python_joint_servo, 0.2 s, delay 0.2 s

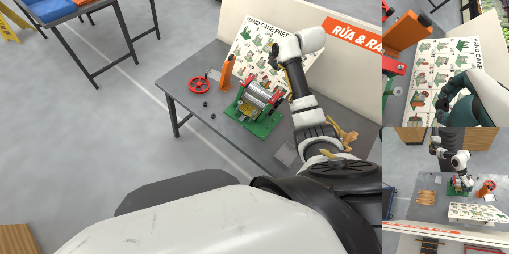R joints 24 40 88 26 -73 -14, 527 -537 237, 2 -37 -93, 100 8 -1, 17, tips 15 31 124, 24 62 125, 6 65 125, -10 43 56, -22 41 51. Torso joints 448. Base. Camera 55 -23 733, 47 -12 -87, -25 -97 0
arm.servo_j([0.415, 0.705, 1.532, 0.449, -1.274, -0.248])
arm.gripper.move(0.017)
arm.move_thumb(0.015, 0.031, 0.124)
arm.move_index(0.024, 0.062, 0.125)
arm.move_middle(0.006, 0.065, 0.125)
arm.move_ring(-0.010, 0.043, 0.056)
arm.move_little(-0.022, 0.041, 0.051)
torso.move(0.448)
base.move(0.000, 0.000, 0.000)

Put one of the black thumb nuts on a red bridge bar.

arm.servo_j([0.387, 0.596, 1.712, 0.489, -1.362, -0.349])
arm.gripper.move(0.002)
arm.move_thumb(0.018, 0.053, 0.116)
arm.move_index(0.022, 0.051, 0.121)
arm.move_middle(0.005, 0.053, 0.120)
arm.move_ring(-0.011, 0.043, 0.056)
arm.move_little(-0.021, 0.041, 0.052)
